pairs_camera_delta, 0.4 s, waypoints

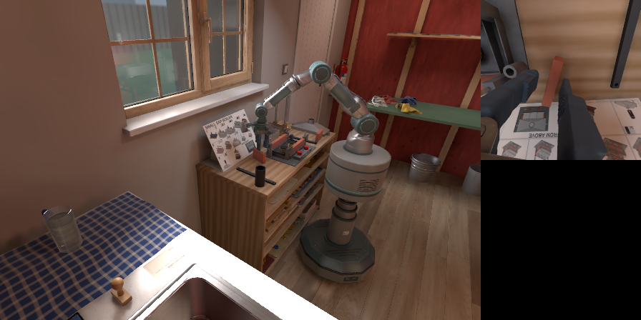R 120 -76 1640, -1 87 49, -83 26 -49, 39. Base. Camera 822, 1 -88 -48

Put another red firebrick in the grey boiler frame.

position x=+3 y=+40 z=+25 rotation rx=-0.6 ry=-0.2 rz=+0.3 | base forward=+0 left=+0 turn_left=+0.0
